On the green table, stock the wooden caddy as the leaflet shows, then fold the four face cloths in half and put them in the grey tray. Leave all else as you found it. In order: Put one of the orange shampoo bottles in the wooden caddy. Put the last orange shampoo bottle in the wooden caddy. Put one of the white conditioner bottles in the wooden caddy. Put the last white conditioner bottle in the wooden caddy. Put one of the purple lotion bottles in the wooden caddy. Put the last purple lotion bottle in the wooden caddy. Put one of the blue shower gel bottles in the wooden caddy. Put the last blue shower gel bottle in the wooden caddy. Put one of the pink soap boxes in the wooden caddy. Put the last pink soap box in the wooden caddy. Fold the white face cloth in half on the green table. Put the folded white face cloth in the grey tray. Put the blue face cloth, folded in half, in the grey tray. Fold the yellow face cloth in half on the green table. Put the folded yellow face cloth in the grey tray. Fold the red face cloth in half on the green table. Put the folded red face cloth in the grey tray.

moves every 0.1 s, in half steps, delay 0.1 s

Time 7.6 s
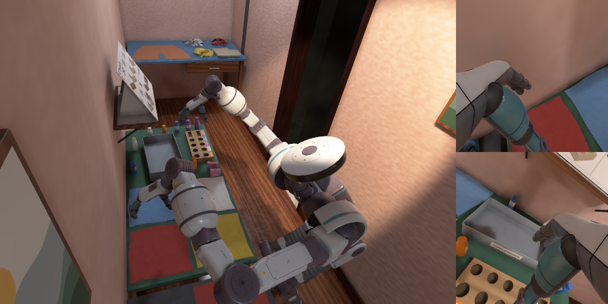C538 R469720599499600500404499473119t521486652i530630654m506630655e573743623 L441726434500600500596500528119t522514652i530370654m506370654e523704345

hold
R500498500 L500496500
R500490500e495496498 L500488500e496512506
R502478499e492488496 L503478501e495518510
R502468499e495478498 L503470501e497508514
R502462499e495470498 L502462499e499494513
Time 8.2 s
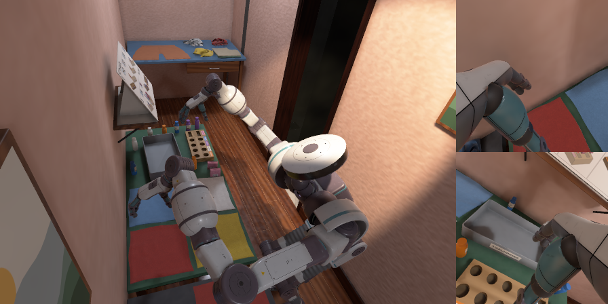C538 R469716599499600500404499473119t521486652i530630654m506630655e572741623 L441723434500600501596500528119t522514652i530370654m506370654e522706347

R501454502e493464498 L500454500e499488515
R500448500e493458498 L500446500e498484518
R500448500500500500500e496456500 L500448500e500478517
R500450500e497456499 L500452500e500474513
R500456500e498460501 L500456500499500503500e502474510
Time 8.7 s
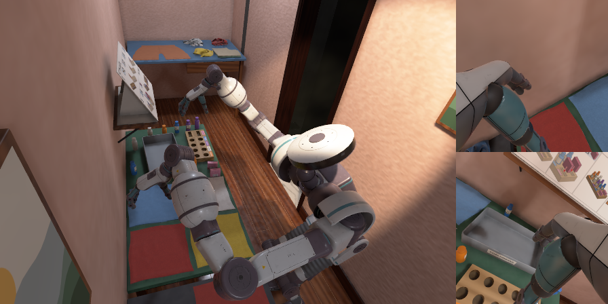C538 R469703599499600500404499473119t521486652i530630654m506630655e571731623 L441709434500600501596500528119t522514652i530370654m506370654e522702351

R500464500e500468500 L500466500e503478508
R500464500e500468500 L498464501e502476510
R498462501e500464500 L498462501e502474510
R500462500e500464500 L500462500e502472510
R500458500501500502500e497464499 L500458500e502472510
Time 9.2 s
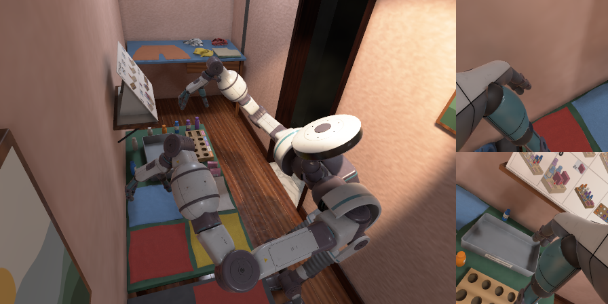C538 R469692599499600500404499473119t521486652i530630654m506630655e570720622 L441699434499600500596501528119t522514652i530370654m506370654e523696353

R499458498e497464499 L500458500e502470510
R499462498e500464500 L502460499e503470509
R500460500e500460500 L500460500e503470509
R500454500e497458499 L500454500e502468510
R500458500e497460499 L500458500e503470509
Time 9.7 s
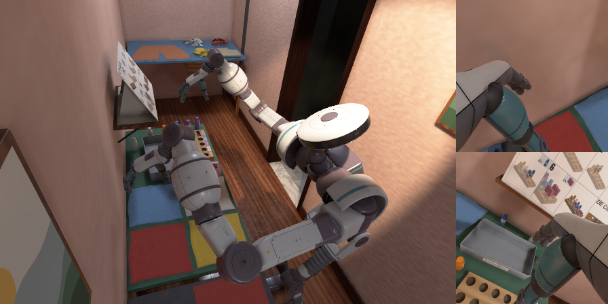C538 R469681599498600500404498473119t521486652i530630654m506630655e570710622 L441687434499600500596501528119t522514652i530370654m506370654e523688356

R500456500e499458498 L500456500e504468511
R500452500e500456500 L501454502e504464511
R500454500e500458500 L501456502e504466511
R501458502e500460500 L500458500e504470511
R501462502e500464500 L500462500e506470511
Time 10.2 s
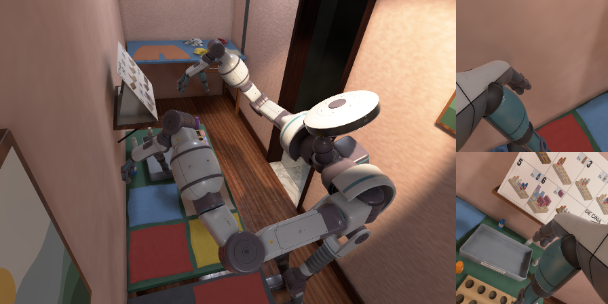C538 R469669599498600500404498473119t521486652i530630654m506630655e569698622 L441675434499600500596501528119t522514652i530370654m506370654e524679359

R500464500e502464499 L500464500e508472510
R499464498e502464499 L500462500e509472512
R500464500e501462497 L500464500e508474516
R500470500e503466497 L500472500e512478515
R499480498e503472497 L498482501500500500500e514484514
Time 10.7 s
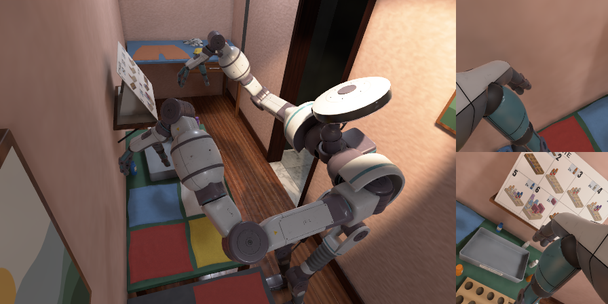C538 R469659599499600500404499473119t521486652i530630654m506630655e569688622 L441665434499600500596501528119t522514652i530370654m506370654e526671362

R497490499499500498500e500486496 Le507502514
R497500499 L497506499501500497500
L497508499
R498496501
hold
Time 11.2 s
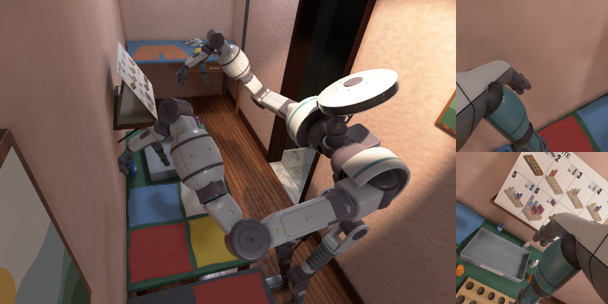C538 R468658599500600500404500473119t521486652i530630654m506630655e569685621 L440665434500600501596500528119t522514652i530370654m506370654e528671365

hold
R502500510500502500500t500502501i500498501m500498500
R496506523500506500500t500505501i500495501m500494500
R490512542500510500500t500508501i500492501m500491500
R488516560500514500500t500509501i500491500m500490500
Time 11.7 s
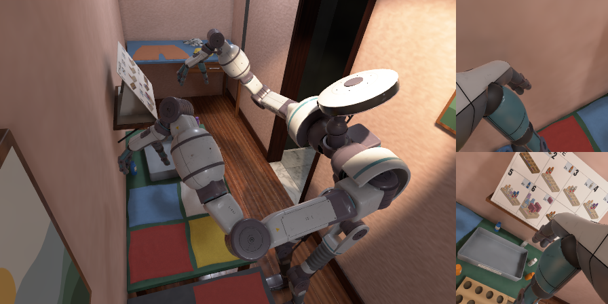C538 R468658602500600500403500476114t522490653i530625655m506626654e570685621 L441664434500600501596500528119t522514652i530370654m506370654e528671365

R487522575500518500500t500510500i500491500m500490500
R485524587500522500500t500510500i500490500m500490500
R484524589503524501500t500511500i500490500m500490500
R483524587503522501500t500511500i500490500m500489500
R485524580502520499500t500511500i500490500m500489500
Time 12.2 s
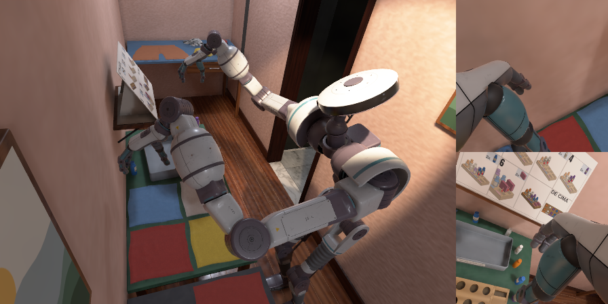C538 R464665624500600499400500494081t522507653i530608655m506609654e570688621 L441664434500600501596500528119t522514652i530370654m506370654e528671365

R488520571503518501500t500505500i500497500m500498500
R493512550503514501500t500498500m500499500
R496508529503508501500t500499500i500498500m500498500
Rt500502500i500498500m500499500
R499500503t500514499i500492499m500496499
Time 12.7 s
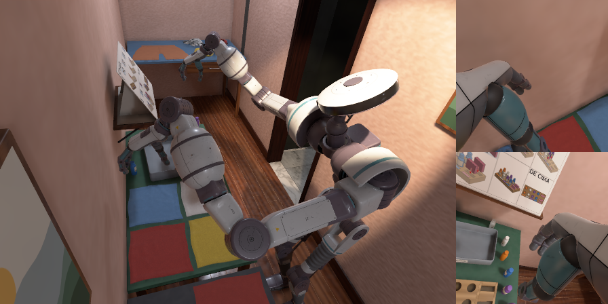C538 R462669638500600500400500506069t522512653i530602655m506602655e571688621 L441664434500600501596500528119t522514652i530370654m506370654e528670365

Rt500501500i500499500m500499500
Rt500501500i500499500m500499500
Rt500496500i500502500
R496506500500502500500t500498500i500501500
R489516500
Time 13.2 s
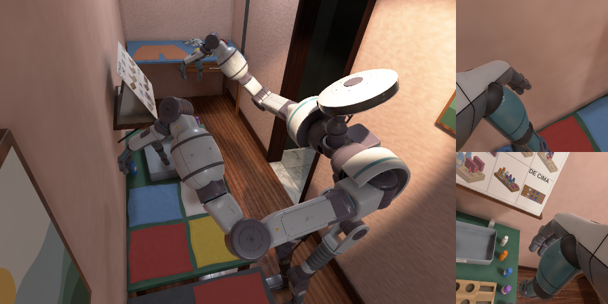C538 R461669638499600500400499506062t521517653i530599655m506600654e571688621 L441664434500600501596500528119t522514652i530370654m506370654e528670365

R480534499500502500500
R470550498500504500500
R461566498500504500500
R456574497500504500500
R456576497500504500500e500514496
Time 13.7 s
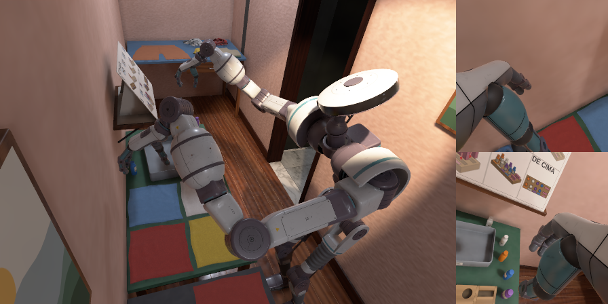C538 R454681637500600500400500509064t521516653i530600655m506600654e571691620 L441664434500600501596500528119t522514652i530370654m506370654e528670365

R454576498501506502500e500514496
R454576498501506502500
R456576495501504502500
R454574496501504502500
R453576494501506502500
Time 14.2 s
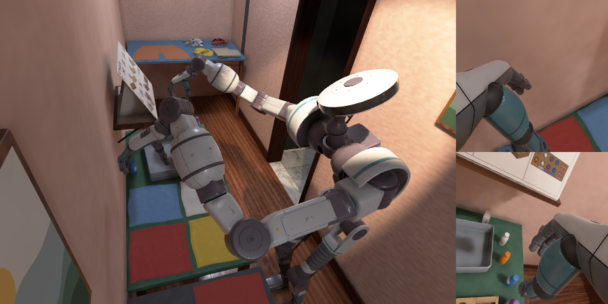C538 R440704636501600500401501514064t521516653i530600655m506600654e569694618 L441664434500600501596500528119t522514652i530370654m506370654e528670365

R453576494499506503500
R453576494499506503500
R453576494501506502500
R452576492501506502500
R452576492501504502500
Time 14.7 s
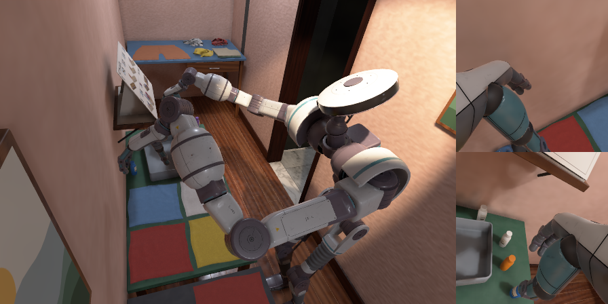C538 R429723635501600500402501519064t521516653i530600655m506600654e564697615 L441664434500600501596500528119t522514652i530370654m506370654e528670365

R452574492501504502500
R457568493501506502500
R464556494
R475540496
R486522497501502502500
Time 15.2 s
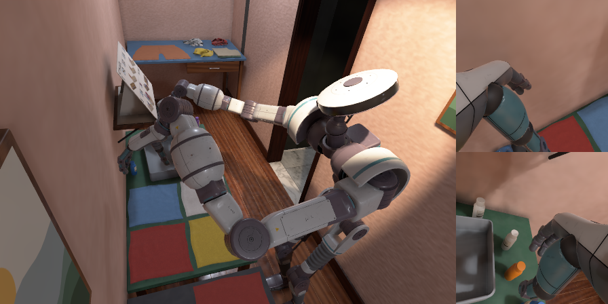C538 R418740633501600500403501523064t521516653i530600655m506600654e554703607 L440664434500600501596500528119t522514652i530370654m506370654e528670365

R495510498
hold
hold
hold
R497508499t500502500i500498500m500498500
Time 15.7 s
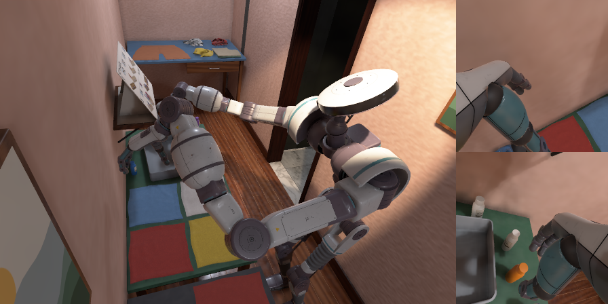C538 R417742633500600500403500524064t521516653i530600655m506600654e553704606 L441664434500600501596500528119t522514652i530370654m506370654e528670365

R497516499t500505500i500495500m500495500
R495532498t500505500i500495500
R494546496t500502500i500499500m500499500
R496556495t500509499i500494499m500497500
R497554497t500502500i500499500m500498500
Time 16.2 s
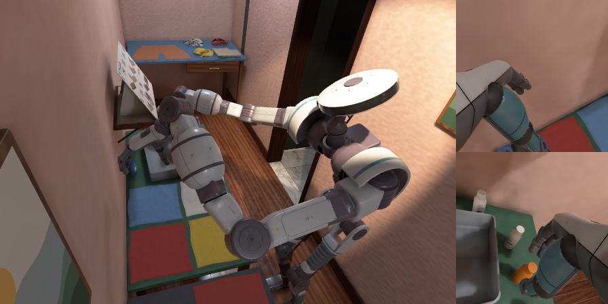C538 R416750632500600500403500524055t522520653i530595655m506596654e552707604 L441664434500600501596500528119t522514652i530370654m506370654e528670365

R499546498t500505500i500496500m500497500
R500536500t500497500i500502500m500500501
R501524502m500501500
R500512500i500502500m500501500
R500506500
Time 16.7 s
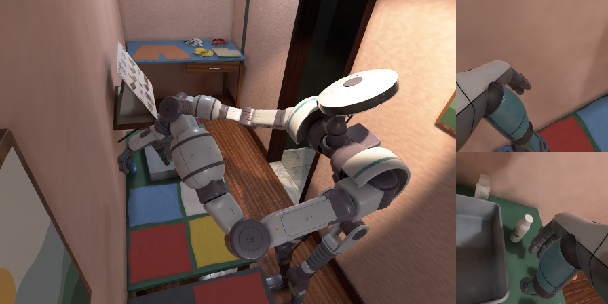C538 R415760632500600500403500524051t521522653i530594654m506594655e552711601 L441664434500600501596500528119t522514652i530370654m506370654e528670365

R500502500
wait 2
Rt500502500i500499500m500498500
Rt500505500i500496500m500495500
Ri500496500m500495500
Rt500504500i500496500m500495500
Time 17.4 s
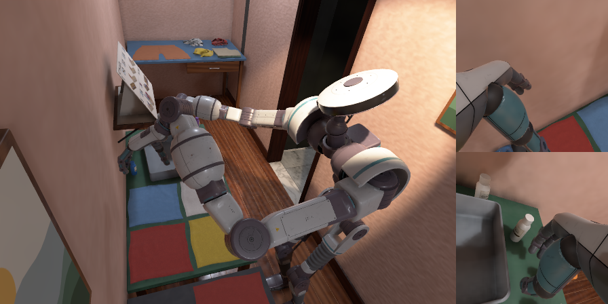C538 R415761632500600500403500524048t521524653i530593654m506592654e552711601 L441664434500600501596500528119t522514652i530370654m506370654e528670365

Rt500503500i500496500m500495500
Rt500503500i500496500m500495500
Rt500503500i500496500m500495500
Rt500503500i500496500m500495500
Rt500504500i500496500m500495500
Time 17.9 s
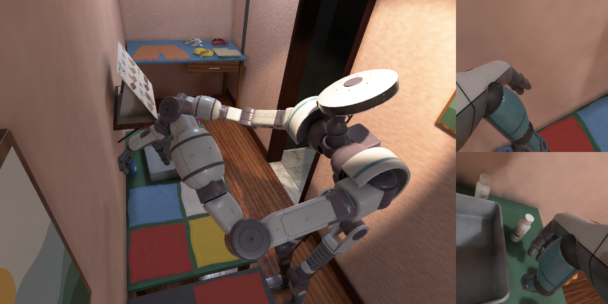C538 R415761632500600500403500524035t522529653i530586654m506584655e552711601 L441664434500600501596500528119t522514652i530370654m506370654e528670365

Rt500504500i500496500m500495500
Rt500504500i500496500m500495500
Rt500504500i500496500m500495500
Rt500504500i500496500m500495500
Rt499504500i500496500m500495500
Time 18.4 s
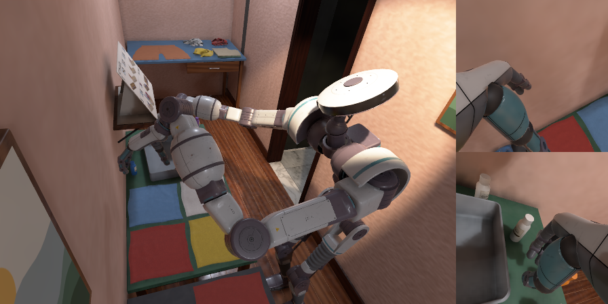C538 R415761632500600500403500524023t522535653i530580654m506576655e552711601 L441664434500600501596500528119t522514652i530370654m506370654e528670365

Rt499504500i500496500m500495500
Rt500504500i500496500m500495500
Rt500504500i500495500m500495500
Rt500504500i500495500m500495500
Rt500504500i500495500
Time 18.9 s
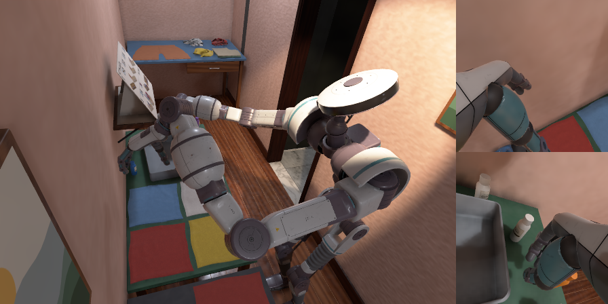C538 R415761632500600500403500524009t521541653i530573655m506568655e552711601 L441664434500600501596500528119t522514652i530370654m506370654e528670365

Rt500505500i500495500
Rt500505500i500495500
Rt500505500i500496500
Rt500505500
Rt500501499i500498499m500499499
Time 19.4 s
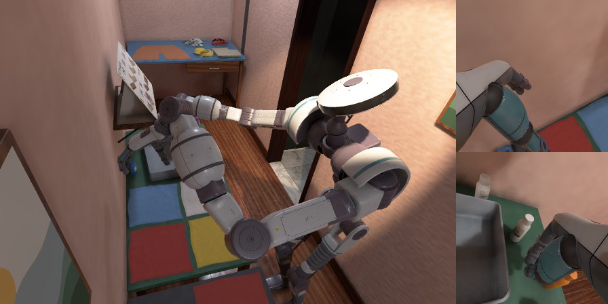C538 R415761632500600500403500524000t522548653i530565655m506565655e552711601 L441664434500600501596500528119t522514652i530370654m506370654e528670365

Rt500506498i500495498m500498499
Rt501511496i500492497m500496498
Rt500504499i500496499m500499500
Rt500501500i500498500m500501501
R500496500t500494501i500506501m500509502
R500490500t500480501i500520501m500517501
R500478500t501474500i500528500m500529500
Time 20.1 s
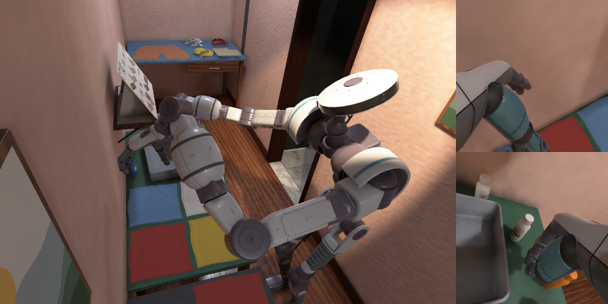C538 R415760632500600500403500524000t521548653i530565655m506565655e552711601 L441664434500600501596500528119t522514652i530370654m506370654e528670365

R500470500t500477500i500519500
R500462500i500514499m500515499
R500458500
R500454500
R501456504i500501500
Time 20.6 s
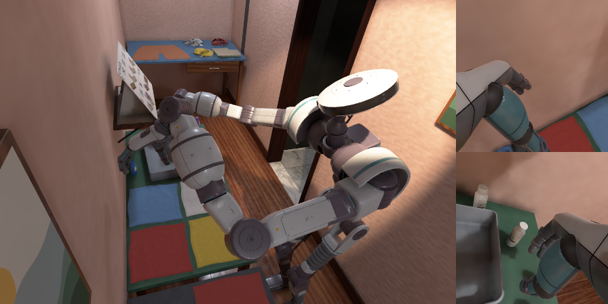C538 R415752632500600500403500524054t521520654i530595655m506595654e552708603 L441664434500600501596500528119t522514652i530370654m506370654e528670365

R503462514
R505468524500500500500
R506480534
R507490542
R507496547
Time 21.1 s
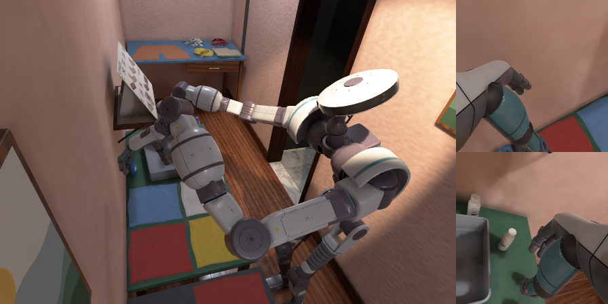C538 R416743637500600500403500524056t521520654i530596655m506596654e552704605 L441664434500600501596500528119t522514652i530370654m506370654e528670365

R509500546
R508502540
R506500532
R502498523
R501500515
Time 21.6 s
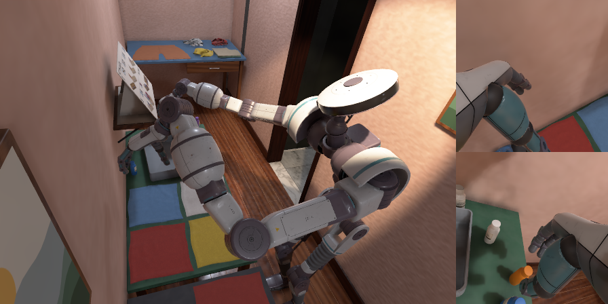C538 R418742648500600500403500524056t521520654i530596655m506596654e550701606 L441664434500600501596500528119t522514652i530370654m506370654e528670365

hold
R501500502
hold
hold
R500502500500502500500t500503500i500498500m500499501
R500502500500506500500t500502500i500499500m500500501
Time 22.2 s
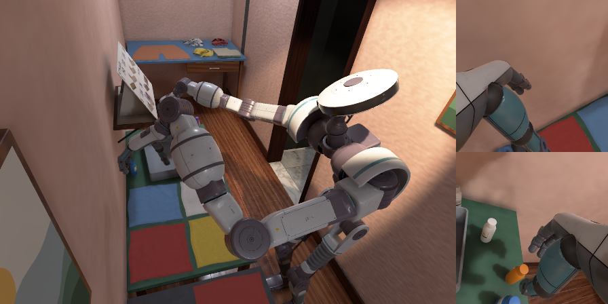C538 R419742650500600500403500524056t521520654i530596655m506596654e550700606 L441664434500600501596500528119t522514652i530370654m506370654e528670365

R499504498500514500500t501506499i500497499m500499500
R499506498500520500500t500502500i500498500m500498500
R497508499500524500500t500502500
R497508499500526500500t500506499i500496500m500497499
R497508499500528500500t500501500i500499500m500499500
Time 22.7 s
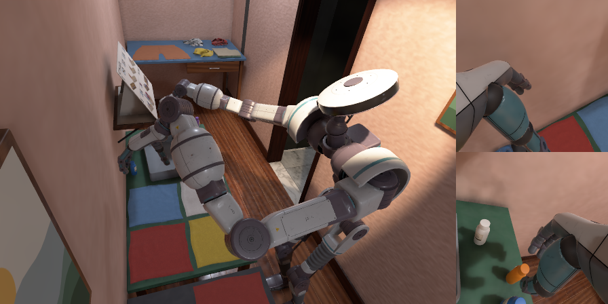C538 R418744650500600500408500540049t522524653i530593655m506594655e551701606 L441664434500600501596500528119t522514652i530370654m506370654e528670365

R498510501502528499500t500498500m500499500
R498510501502528499500
R497508499500528500500t500498500
R497508499500528500500
R497512499502526499500
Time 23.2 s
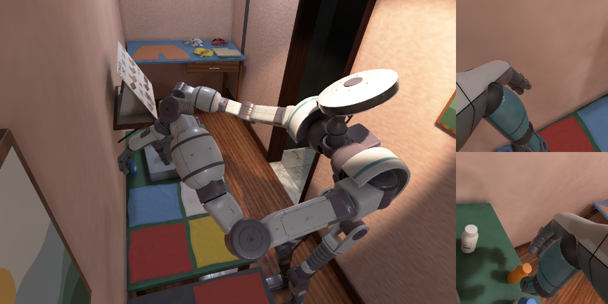C538 R418746650499600499424500565048t521524653i530592655m506592655e549704604 L441664434500600501596500528119t522514652i530370654m506370654e528670365

R499530498502518499500
R499546498502510499500
R500550500
R498544501
R501536502500500500500
